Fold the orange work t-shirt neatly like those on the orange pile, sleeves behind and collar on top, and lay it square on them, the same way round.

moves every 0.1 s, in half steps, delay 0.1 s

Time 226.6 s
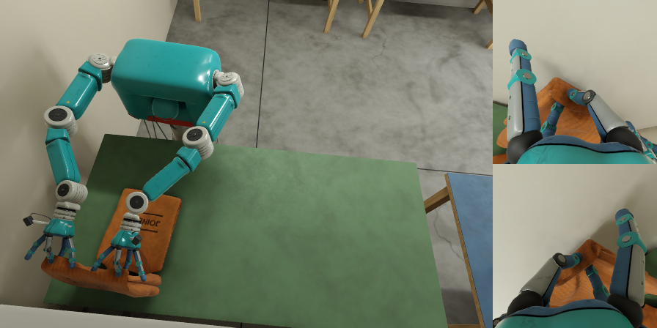C562 R358742298483520404514597518001t500507619i575500622m500521620r424500622e342731417 L413741288483521404486403482002t500493619i583500619m500478621r424500622e466731397

hold
hold
hold
hold
hold
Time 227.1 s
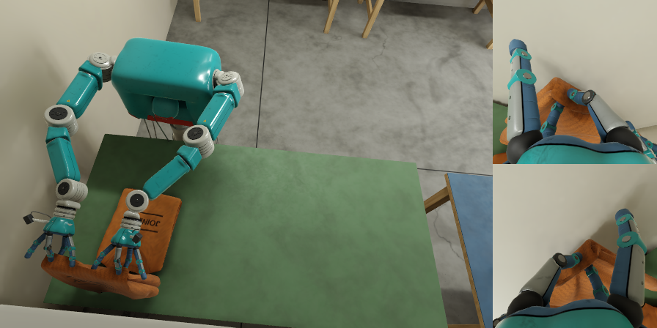C562 R358742298483520404514597518001t500507619i575500622m500521620r424500622e342731417 L413741288483521404486403482002t500493619i583500619m500478621r424500622e466731397

hold
hold
hold
hold
R500502502 L500502502
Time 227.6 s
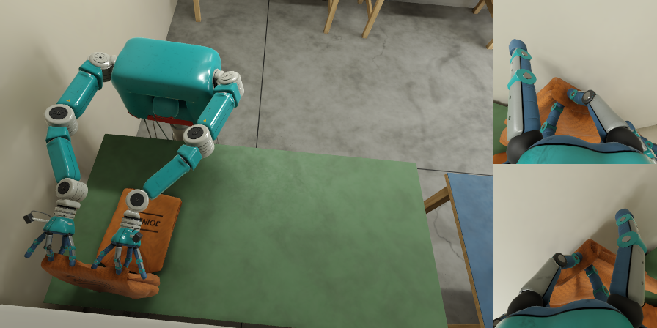C562 R358742297483521404514597518001t500507619i575500622m500521620r424500622e342731417 L413742288483521404486403482002t500493619i583500619m500478621r424500622e466731397

R500510502 L500510502
R503520504 L502520502
R501524504 L504526501
R502526502 L504528501
R502528502 L502528502
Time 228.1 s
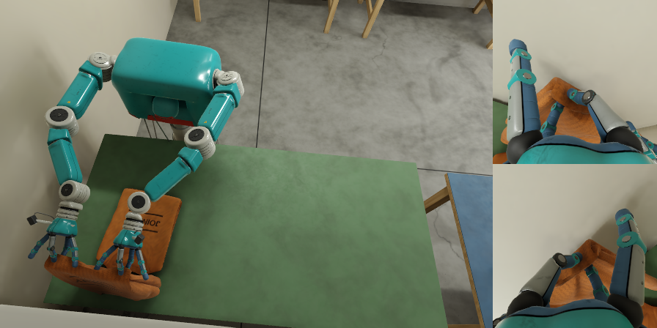C562 R358748297483521404514597518001t500507619i575500622m500521620r424500622e341734416 L413748288483521404486403482002t500493619i583500619m500478621r424500622e467734396

R503522504500500500500 L502522502
R501516504 L503518504
R503508506502500500500 L503510506
R503504508 L505502507502500500500
R504498513502500500500 L504498513504500499500
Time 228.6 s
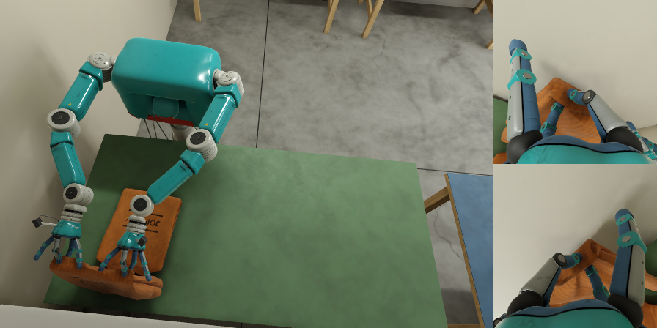C562 R359753298483522404514597520001t500507619i575500622m500521620r424500622e341737416 L414753288483522404486403481002t500493619i583500619m500478621r424500622e469736395

R504498524504500499500 L506496523
R503494532 L505496532502500500500
R506494535502500500500 L506496535504500499500
R506498537504500499500 L506496537504500499500
R505498540504500499500 L507496539504500499500
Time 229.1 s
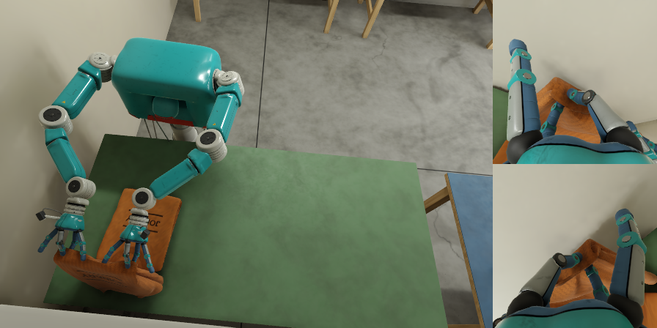C562 R360753305483525405515596523001t500507619i575500622m500521620r424500622e333734419 L415753296483525405485404478002t500493619i583500619m500478621r424500622e480732393

R504498538504500499500 L506498537504500499500
R506498535504500499500e476484512 L506498535504500499500
R506498534504500499500 L505500532504500499500
R505498532504500499500 L507500529504500499500
R505502528504500501500 L507504529504500499500
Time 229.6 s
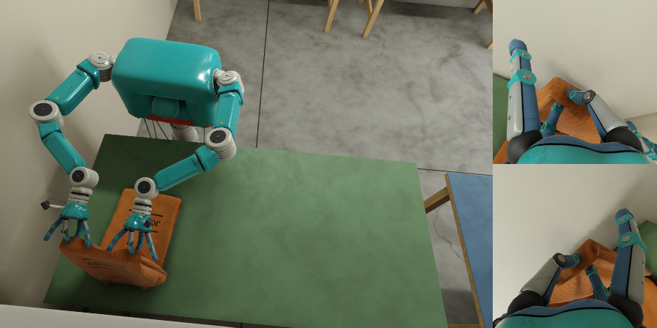C562 R362754315483529406516595526001t500507619i575500622m500521620r424500622e326731422 L417754305483529406484405474002t500493619i583500619m500478621r424500622e487729392

R505504528504500501500 L507504527504500499500
R505506528504500499500 L505506528504500499500
R503508528504500499500 L505506528504500499500
R505510528504500499500 L505510528504500499500
R505510528504500499500 L505512528504498499500e511492502
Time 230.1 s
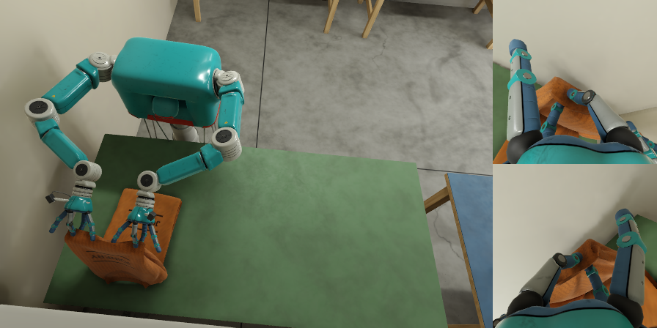C562 R363757321483533407516594530001t500507619i575500622m500521620r424500622e323731423 L418757312483533407483406470002t500492619i583500619m500478621r424500622e492729392

R505510528506500499500 L505512528504498501500e511492502
R505512528 L505510528504500499500e512500500
R504510526504500499500 L506512523504500499500e512502500
R504512522504500499500 L506512521504500499500e506502499
R503508518 L503508518504500499500
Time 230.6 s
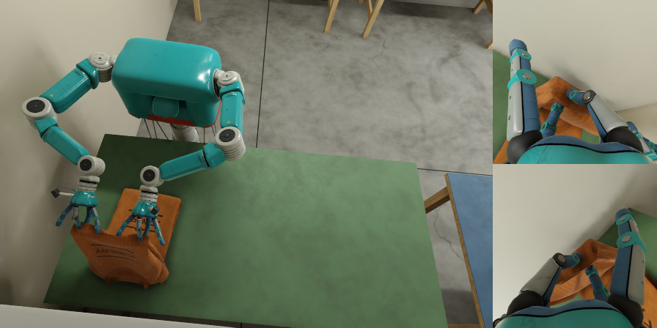C562 R364761328484537408517592534001t500507619i575500622m500521620r424500622e320731425 L419761318484536408483407466002t500492619i583500619m500478621r424500621e494728393

R502506514502500500500 L502504514
L501500508
R501498504
hold
hold
hold
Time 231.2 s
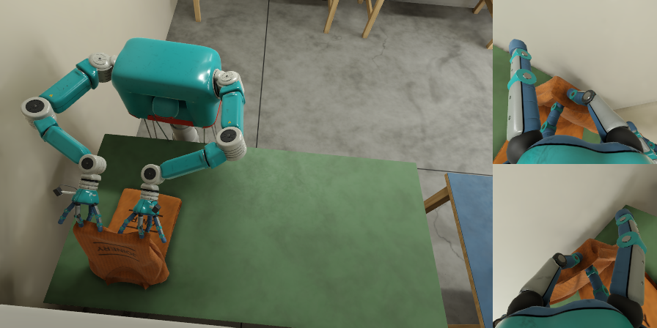C562 R364762329484538409517592535001t500507619i575500622m500521620r424500622e319732425 L419762319484537409483408465002t500492619i583500619m500478621r424500621e495728393

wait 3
L500496502
R501496504
R501500508 L501500508
R502506514 L502506514502500500500
R503512520502500500500 L505512519
R504514524 L506516523502500500500
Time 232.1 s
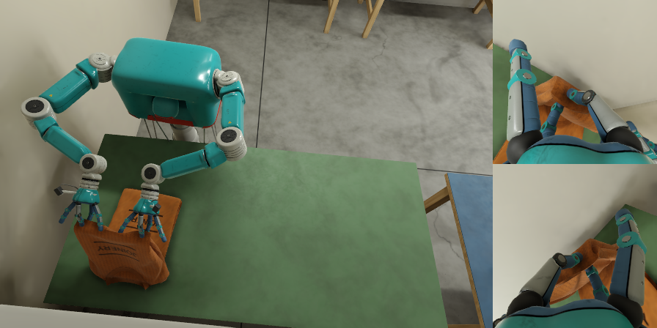C562 R365764331484538409517592535001t500507619i575500622m500521620r424500622e318733425 L420763321484538409483408464002t500492619i583500619m500478621r424500621e496729392

R505516528504500499500e494500503 L507518527502500500500
R505520530e491500506 L505520530504500499500
R505522530504500499500 L505522530504500499500
R505524532 L505524530504500499500
R505522530504500501500 L507524529504500499500
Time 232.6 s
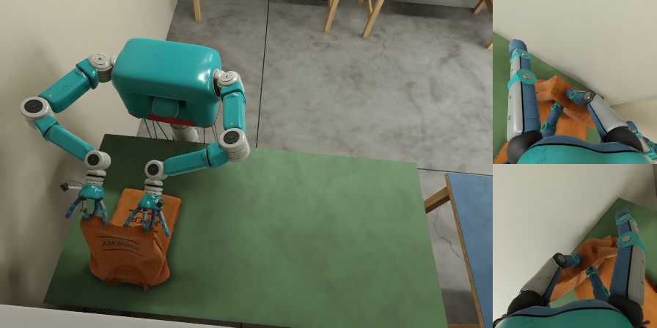C562 R366770338484541410518590539001t500507619i575500622m500521620r424500622e316734426 L421770328484541410482409462002t500492619i583500619m500478621r424500621e498731392

R505522530504500501500 L507524529504500499500
R505522530504500499500 L505522528504500499500
R503524530504500499500 L505522528
R503524530504500499500 L505524530504498499500
R505522530 L507524529
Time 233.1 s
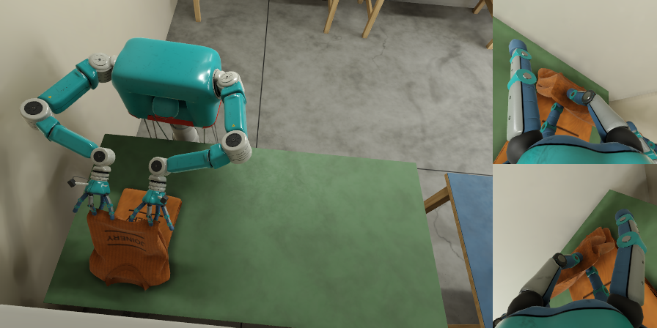C562 R367777346484545412518589542001t500507619i575500622m500521620r424500622e314737427 L422777336484544412482411459002t500492619i583500619m500478621r424500621e500734392

R505522528502500500500 L505524528504500499500e502506500
R505524528504500499500 L505524528504500499500
R505524528504500499500e500506500 L505522528504500499500
R505524528504500499500 L505526528
R507524527504500499500 L506526525502500500500
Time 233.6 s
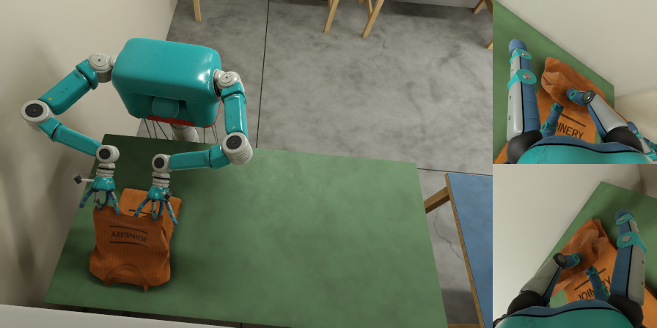C562 R369784353484547413519588545001t500507619i575500622m500521620r424500622e313740428 L424784343485547413481413455002t500492619i583500619m500478621r424500621e501737392

R505526528 L505526528504500499500
R505526528502500500500 L505524528504500499500
R505524528504500499500 L504524526
R505526528 L504526526504500499500
R504526526504500499500 L504526526
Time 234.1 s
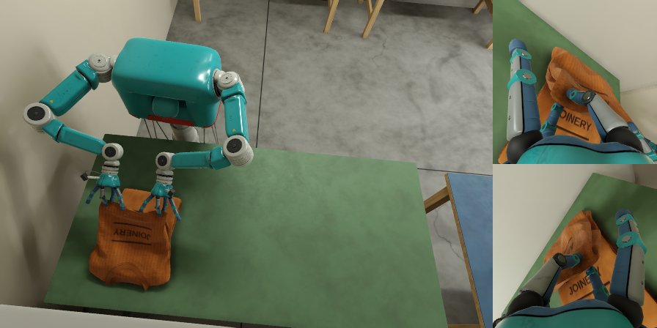C562 R370792359485550415519586548001t500507619i575500622m500521620r424500622e313745428 L425792349485550415481414453002t500492619i583500619m500478621r424500621e501741392

R504526526 L504528526504500499500e500514500
R504526526502500500500 L504528526e498514500
R504526526504500499500 L504526526502500500500e498516500
R504526526 L506526525504500499500e498516500
R504524524502500500500 L506524523
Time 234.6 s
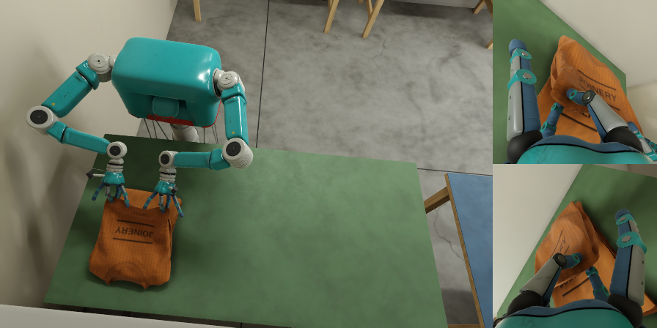C562 R371800366485553417520584550001t500507619i575500622m500521620r424500622e313750429 L426801356485553416480416450002t500492619i583500619m500478621r424500621e501745392

R503520520502500502500 L503520520502500500500
R503516516 L503516516
R502510512502500500500 L502510512502498500500
R501502508 L501504508
R501498504
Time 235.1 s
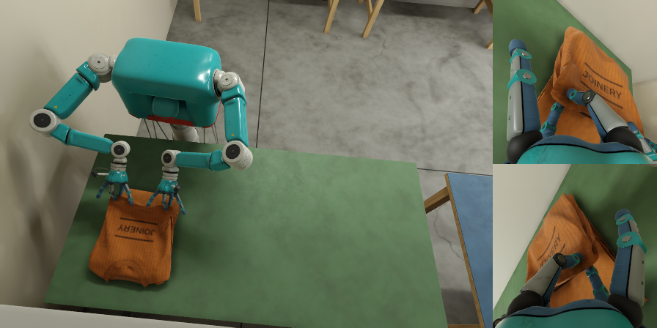C562 R372806370485555418520583552001t500507619i575500622m500521620r424500622e313753429 L427806360485554417480417448002t500492619i583500619m500478621r424500621e500749392

hold
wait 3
L500496500
hold
hold
hold
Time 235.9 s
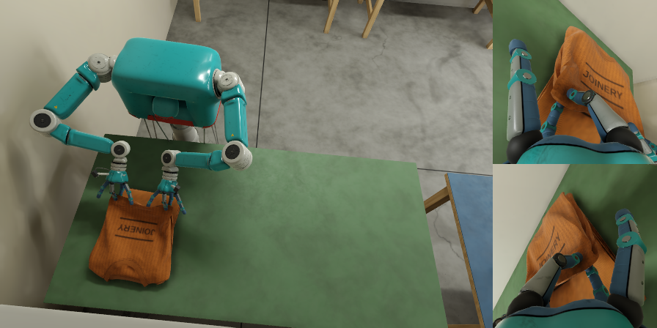C562 R372806370485555418520583552001t500507618i575500622m500521620r424500622e313753429 L427806360486555417480417448002t500492619i583500619m500477621r424500621e500749392

hold
hold
hold
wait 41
R501500506e502494498 L501502504
R502504510e502496498 L501506508
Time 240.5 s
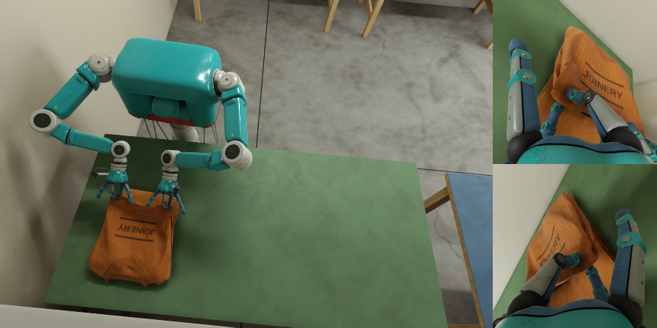C562 R372806370485555418520583552001t500507618i575500622m500521620r424500622e313752429 L427806360486555417480417448002t500492619i583500619m500477621r424500621e500749392

R502508514e505492495 L504508513
R503512518e509488492 L503512518
R503516520502500500500e512482490 L503516520502500500500
R503518520e518480487 L503518520
R503518520e518480487 L503518520
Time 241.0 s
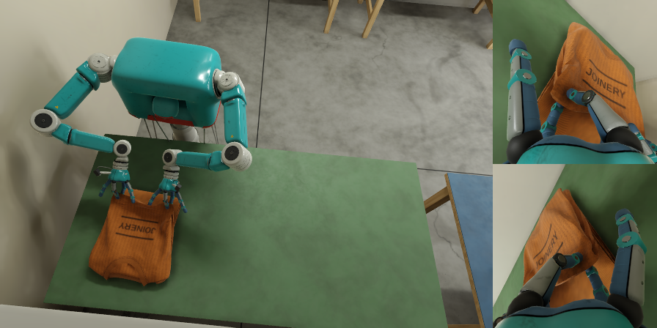C562 R373810374485555418520583552001t500507618i575500622m500521620r424500622e316748426 L427810364486555418480417448002t500492619i583500619m500477621r424500621e500752392

R504518522e522482486 L503518520
R504518522502500500500e522484486 L503518520e494506501
R501520520e524484486 L505520519502500500500e488500500
R503520520e528484485 L503518520e483490497
R501520520e532486484 L503520520e479490497
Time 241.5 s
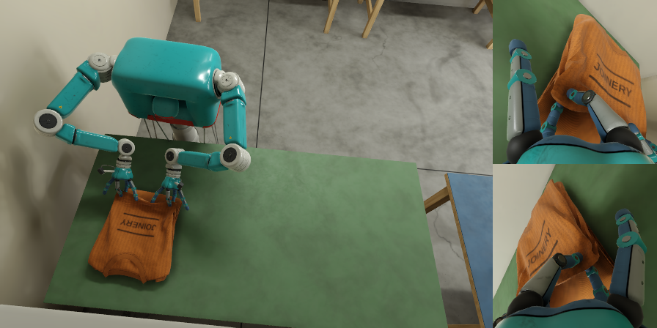C562 R373816378486556418520582553001t500507618i575500622m500521620r424500622e323744422 L428816368486556418480418447002t500492619i583500619m500477621r424500621e497753392

R501518518e530488487 L503518516e479488497
R502514514e529492489 L502516514e482494499
R502514512t500523477e523496490 L502512512e486498500
R500514510502500502500t500524477m500464472e517502493 L504510510e490498500
R499512508e510506496 Le494502501
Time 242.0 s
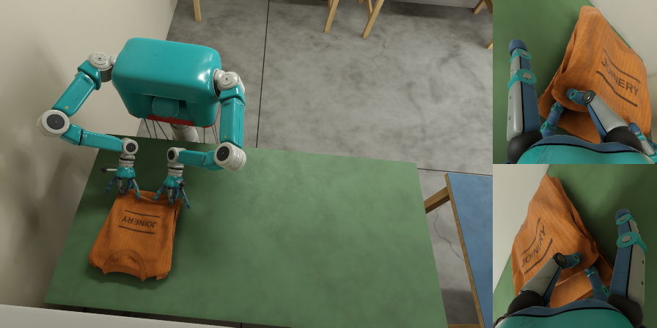C562 R374819382486556418520583553000t500506619i575500622m500520621r424500622e329741420 L429820372485556418480417447001t500492619i583500619m500478621r424500621e493751392

Rm500464471
Rt500525476m500464471
Rt500525475
Rm500464470
hold
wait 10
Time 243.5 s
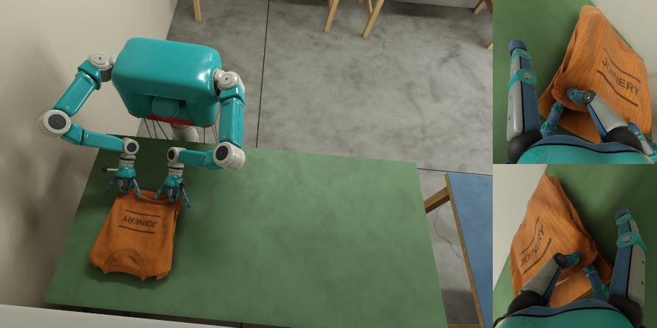C562 R374820382485556418520582553000t500506620i575500622m500519621r424500622e329741420 L429820372485556418480417447001t500493619i583500619m500478621r424500621e493751392

hold
hold
hold
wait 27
R499504508 L503502506
R500500514502500502500 L504498511502500500500
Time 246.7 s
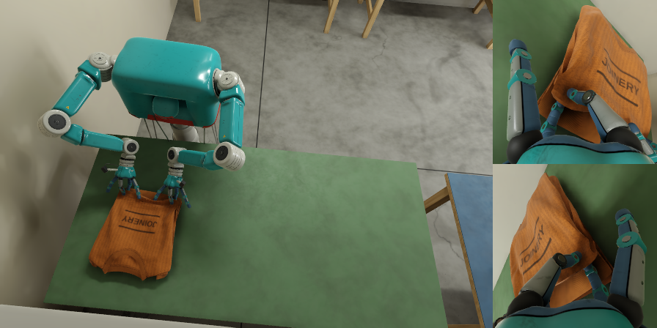C562 R374820382485556419520582553000t500506620i575500622m500520621r424500622e329741420 L429820372485556418480418447001t500493619i583500619m500478621r424500621e493751392

R501496516 L503494516
R501494516502500500500 L502490514502500500500
R500494510502500500500 L501492508
hold
R500498502
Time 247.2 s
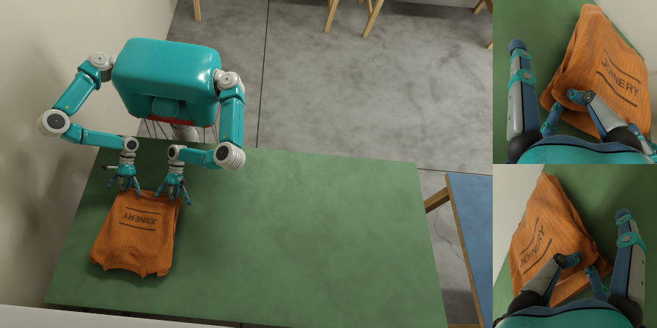C562 R374819385485558420520581555001t500506619i575500622m500520621r424500622e329740420 L429819375485557419480418446002t500492619i583500619m500478621r424500621e493750392

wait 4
Rt500518483i504500498m500467477r497500498 Lt500484483i504500497m500534477r498500499
Rt500498496i512500494m500482491r488500494 Lt500504497m500519492r490500495
Rt500479502i516500491m500499500r485500491 Lt500523504i509500493m500502501r485500491
Rt500470504i515500490m500505502r486500491 Lt500530504m500496502r485500491
Rt500471503i511500492m500508503r492500494 Lt500530503i508500494m500492503r489500492
Rt500482502i507500494m500509503r494500495 Lt500517501r492500494
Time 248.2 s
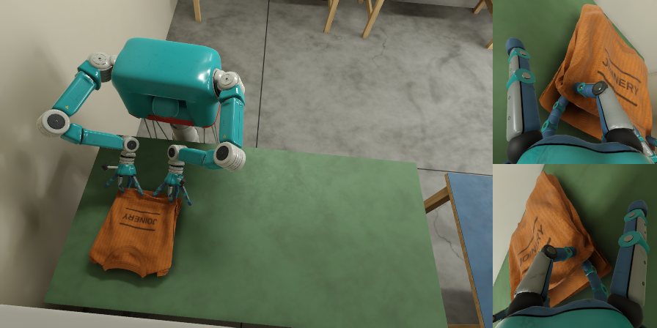C562 R374819385485558420520581555021t500483622i590500614m500519621r411500615e329740420 L429819375486557419480418446024t500516622i587500616m500479622r409500613e493750392

Rt500495500i506500495m500509502 Lt500505500i505500496m500497501
Rt500502500i503500497m500509502 Lt500498500
Ri502500498r497500497
Rm500508501
Rm500508501 Li503500497
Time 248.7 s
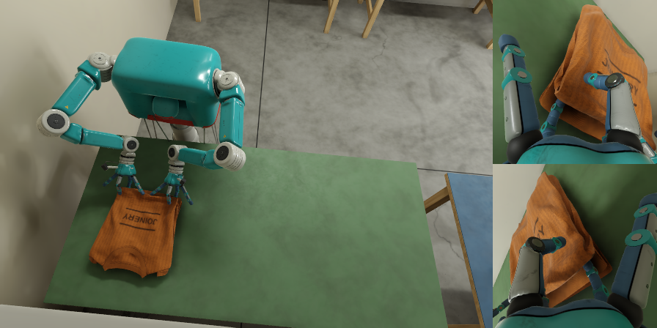C562 R374819385485558420520581555035t500475623i596500609m500524623r409500613e329740420 L429819375486557419480418446037t500525623i590500614m500475623r404500609e493750392

Rm500508501
Rm500508502
Rm500508502 Li504500497
Rm500508502
R501500506 L501498506
R502500512 L502498512i503500497
R503500518m500508501 L503496518i503500497
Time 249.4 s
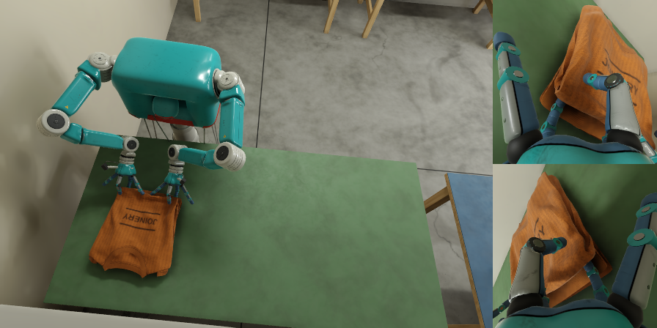C562 R375819385485558420520581555036t500475623i596500609m500525623r409500613e329740420 L430819376486557419480418446037t500525623i593500612m500475623r404500609e493751392

R504500524 L504496522i503500497
R505498528 L504498526i502500498e492500499
R505498530m500504501e510506496 L505498530e484492499
R505498530m500503501 L505496530i502500498e482490499
R507494529500500500500m500497500 L505494530502500500500i502500498e482486499
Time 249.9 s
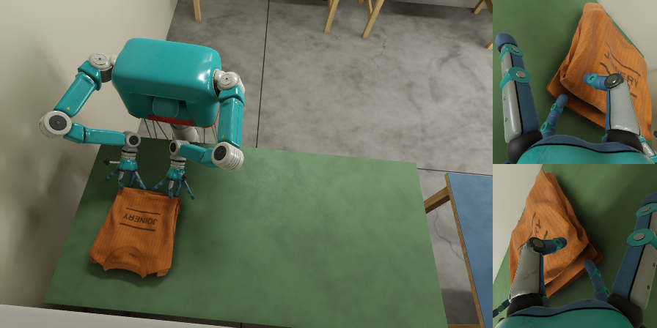C562 R376819392485558420521581555042t500475623i596500609m500531624r409500613e330742419 L431819382485557419480418446037t500525623i591500613m500475623r404500609e490750392

R507492529504500499500m500494499 L507492529504500499500e480478499
R505490528504500499500 L505490528504500499500i503500497e474472500
R504486526504500499500m500496499 L505488528506500497500e482480501
R504486526504500499500 L504486524e494488499
R503486520504500499500 L505486517504500499500e498492500
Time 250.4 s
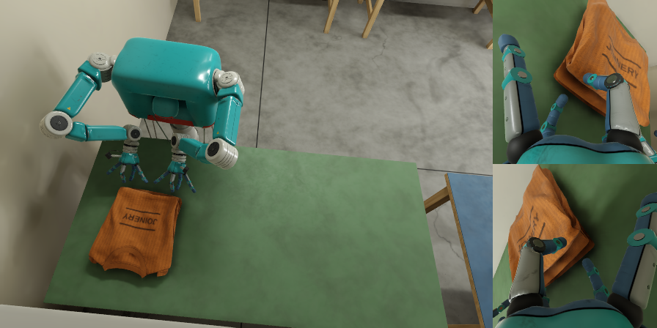C562 R377817399486561422521579558037t500475623i596500609m500525623r409500613e331741419 L432817389486560422479421443037t500525623i590500614m500475623r404500609e486745392

R502490514 L502490514
R501492508 L502494510
hold
hold
hold
hold
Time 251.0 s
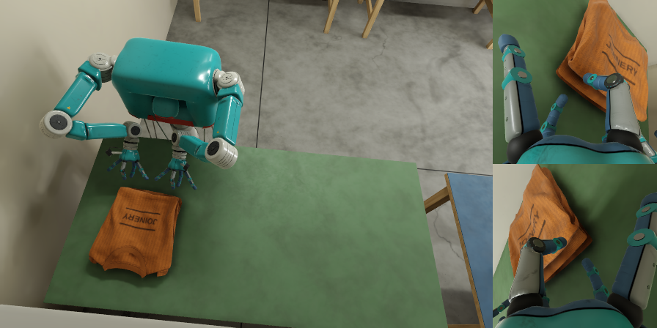C562 R377816401486562422521578558036t500475623i596500609m500525623r409500613e331741419 L432816391486561422479422442037t500525623i590500614m500475623r404500609e486744392

hold
R500500500
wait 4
R500482502502500500500 L500480500502500500500
R500462498504500499500 L500462498504500499500
R499444494504500499500 L499444494504500499500
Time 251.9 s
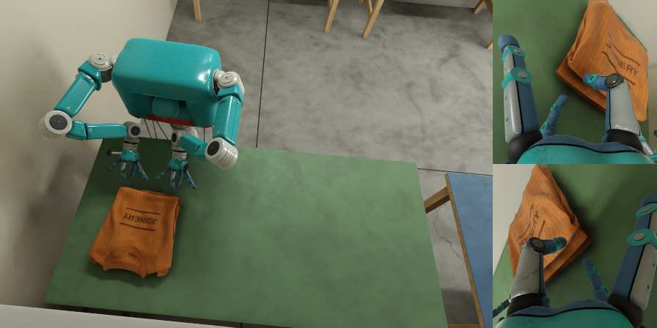C562 R377814401486562423521578559036t500475623i596500609m500525623r409500613e330738420 L432813391486562423478422441037t500525623i590500614m500475623r404500609e487741392

R496432490506500499500e480432516 L496432490506500499500e519442503
R497426482508500499500e475422522 L495426485508500499500e525432504
R496428476510500498500e472426527 L496428476510500498500e534434510
R495434468510500498500e471434531 L495432468512500498500
R494440463512500498500e471442533 L494438463512500498500
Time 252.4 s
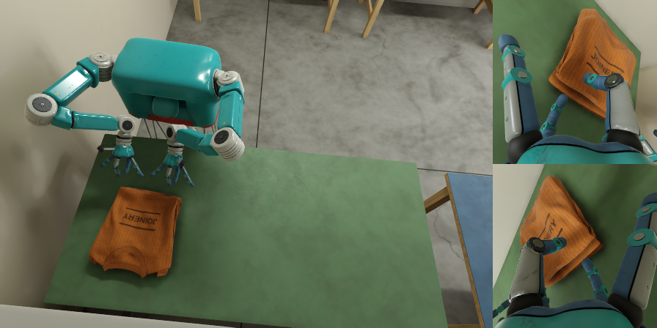C562 R376796396487568428522573565036t500475623i596500609m500525623r409500613e323719426 L431796386487568428477427436037t500525623i590500614m500475623r404500609e495724393

R492446453514500498500e475452533 L492444455512500498500
R491448445514500498500e479460530 L491446445512500498500
R489450435512500498500e484466525 L489448435512500498500
R488454429511500496500e491476518 L486452427512500498500
R486458419511500496500 L484458419512500498500
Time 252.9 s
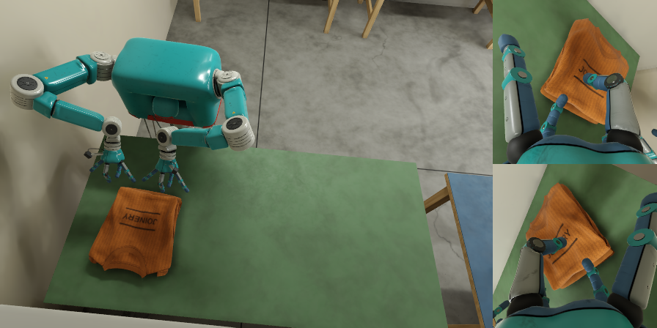C562 R374782381488576436524564573036t500475623i596500609m500525623r409500613e318709433 L429782371489576436476436427037t500525623i590500614m500475623r404500609e502715396

R485464411512500498500 L483462414512500498500
R485472411512500498500 L485472413512500498500
R486478419510500498500 L486478419510500498500
R489486435508498499500e520508484 L489486435508500499500
R492492453 L492490453504500499500
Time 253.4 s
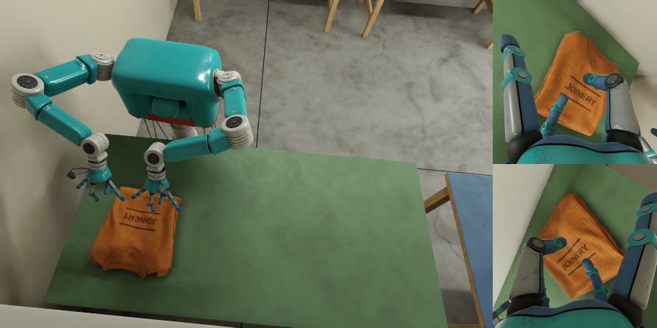C562 R370775359490583445525555579036t500475623i596500609m500525623r409500613e321710430 L425775349490583445475445421037t500525623i590500614m500475623r404500609e498716396

R496494476502500500500 L496494476
L499496494500500500500
hold
hold
Li505500496
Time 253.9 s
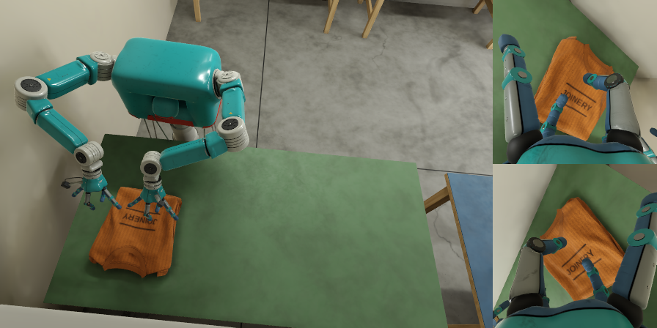C562 R369775354491584447525554581036t500475623i596500609m500525623r409500613e322711429 L424774344490584447475446420037t500525623i590500614m500475623r404500609e497717395

Lt500492501i499500501m500502502r509500507
Lt500478500i475500514m500503505r532500519
R500496502 Lt500463494i447500520m500506506r556500522
Lt500460487i437500516m500503506r562500515
Li451500507m500506502r545500506
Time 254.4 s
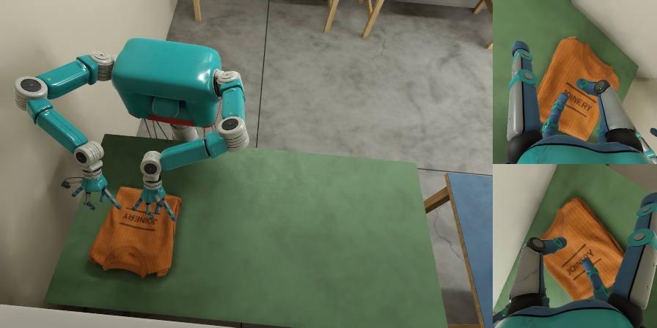C562 R369775354491584447525554581036t500475623i596500609m500525623r409500613e322710429 L424775344490584446475446420009t500499622i562500629m500477629r440500629e497717395

Li473500501r526500500
Li487500499m500504500
Lt500496497i490500498r508500499
Rt500501500 Li493500499m500505499r507500499
Rt500508501i490500508m500498502r503500502 Lt500496497i495500499m500504499r507500499
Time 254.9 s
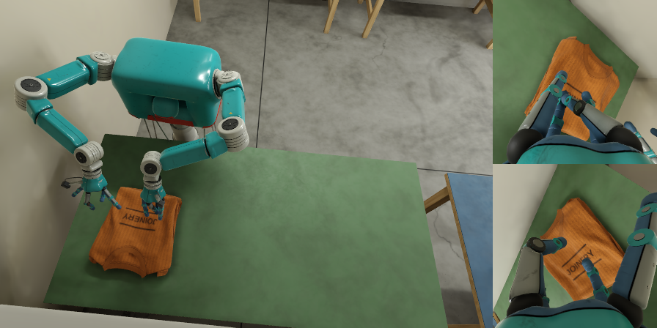C562 R369775354491584447525554581036t500475623i596500609m500525623r409500613e322710429 L424775344490584446475446420000t500482615i521500631m500476632r477500631e497717395

Rt500522500i466500520m500496504r526500515 Lt500496497m500505499
Rt500537493i441500523m500494506r556500519 Lm500506499
Rt500541486i434500515m500494505r560500514 Lt500495495m500506499
Ri453500506m500494503r546500506 Lm500506499
Ri473500500r527500499 Lt500496496
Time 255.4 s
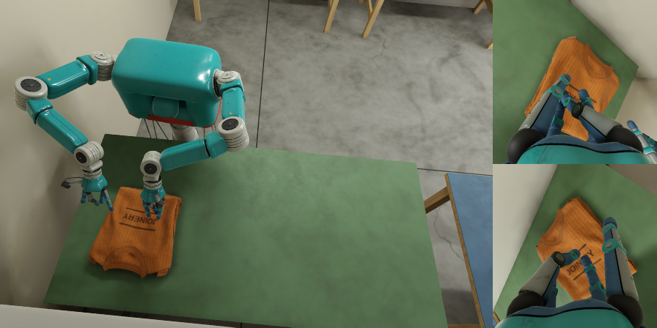C562 R369775354491584447525554581000t500514617i539500632m500522630r462500633e322710429 L424775344490584446475446420000t500481614i518500631m500476632r482500630e497717395

Rm500496500r513500498 Lt500494494m500505499
Rt500507495i492500499r508500498 Lt500494495
R498496500498500500500t500504497i493500499m500496499 L502498500t500494494
R491498493496500499500t500505496 L507498491497498505500t500495495
R483498483491500497500 L512498478493498509500t500495495
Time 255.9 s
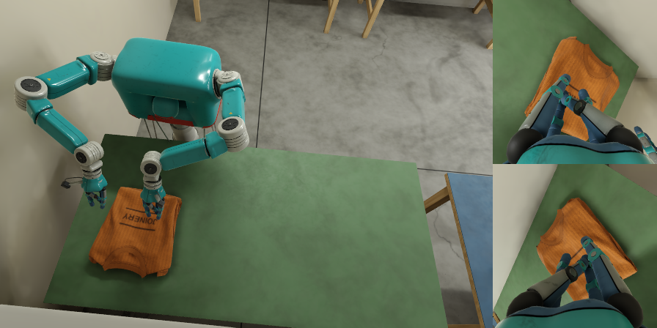C562 R369775354491584446525554580000t500518615i520500631m500524632r482500630e322711430 L424775343490584446475446420000t500481614i518500631m500476632r482500630e497717395

R473500472487500494500t500505495m500494499 L520498464492496514500t500494494
R464502466485500492500t500505495m500494499 L526500453489494518500t500494495m500505499
R457506461480502489500t500504496 L529504446488492522500t500494494m500504498
R456508457478500490500t500506495m500495499 L533506444486492525500t500496496e538524500
R456510457478500490500 L533510446484492525500t500495495m500505498e536526500
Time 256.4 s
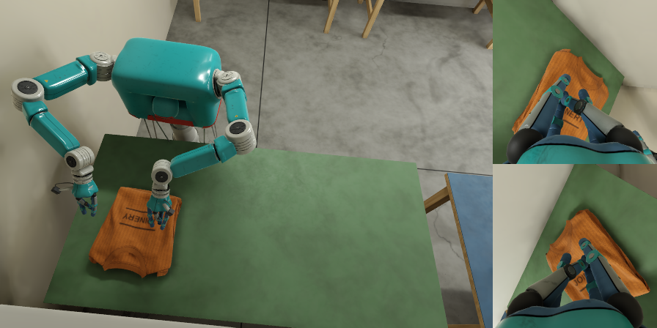C562 R359776344496576435530563572000t500518614i518500631m500524631r483500630e315716431 L430776331480576438489436424000t500480613i518500631m500476631r482500630e506723395

R457512461476500490500t500506495 L532512448484492525500t500495495m500504499e535532500
R459514462476500488500t500505495 L530514450484492525500t500497497e530540499
R461516464476502488500 L526516453484494525500t500496495e526540500
R464518468478502490500 L525518457484494525500t500497497e524546500
R465522472478500488500m500496498e488530502 L526522459486492527500t500498498e522552500
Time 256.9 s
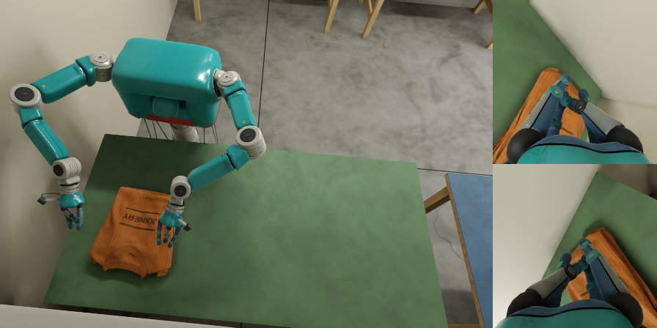C562 R348780333502560420537574557000t500519614i518500631m500524631r483500630e309727433 L438780317469560426511425435000t500480612i518500631m500476630r482500630e514733395

R467526473479500483500e477560508 L524528461489496528500t500497497
R467536475482500479500m500495498e473584511 L524536463491498528500t500497497e511534502
R463554476483500474500t500505495m500497499e478600512 L523552468493500528500e515580508
R470560477482498475500e488616514 L519562468493502530500t500498498
R474568480482500475500t500505495e497634521 L523574470493500530500t500497497
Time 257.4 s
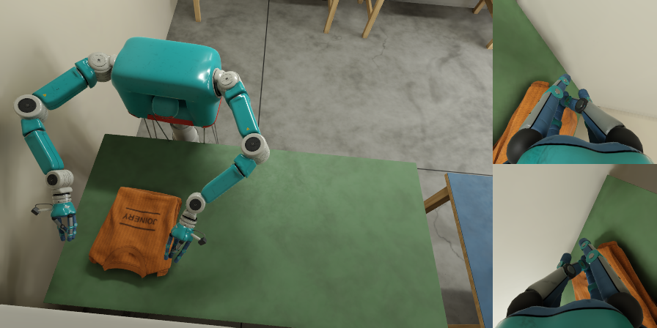C562 R339791325512544411551574544000t500520613i518500631m500523630r483500630e304749436 L444791306458544421532425442000t500480612i518500631m500476630r482500630e518752396

R475570482482500475500t500503497e514636522 L518570473493500530500t500497498e490624524
R475574486484500478500t500505495e530626519 L513574482494500525500t500497497e477624530
R482572489487500482500 L513574484493500521500t500497498e465604530
R488564492492502489500t500503497 L508566488494500513500t500497497e459570521
R493556495t500502498 L505558493e462542513
